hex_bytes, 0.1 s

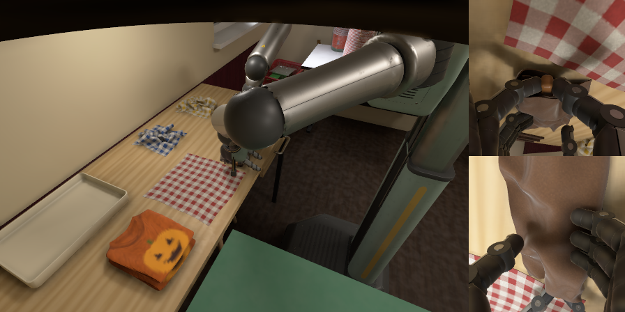R 15 627 834, -22 97 3, 97 22 -8, 45, tips 0 -32 145, 23 31 147, 0 30 147, -23 31 147. L 11 642 735, 9 89 45, -99 4 10, 6, tips 0 13 144, 23 -84 143, 0 -11 145, -23 -87 141. Base. Camera 1446, 0 64 77, 100 -1 0

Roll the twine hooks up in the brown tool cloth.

800800800800800800A14800800800800800800800800800800800800800800800800800800FFF8008208138008008008007D981A800800800800800800
